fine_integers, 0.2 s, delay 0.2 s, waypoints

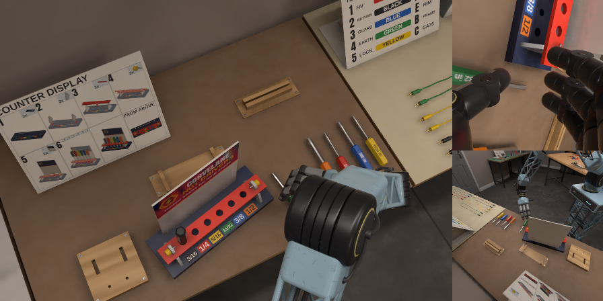R 691 53 927, -4 71 -70, 25 68 69, 39, tips 0 -32 176, 30 30 179, 0 30 178, -30 30 178. Base. Camera 207 113 2275, 38 11 -92, 30 -95 1
69116,5315,92658,-3253,-27571,-11517,3858,0,-3203,17613,3034,2961,17862,0,2986,17826,-3034,2987,17823,0,0,0

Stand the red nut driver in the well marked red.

77913,-1719,91364,2931,-30756,-7852,3869,0,-3213,17607,3034,2967,17857,0,2994,17821,-3034,2960,17815,6,2,-1
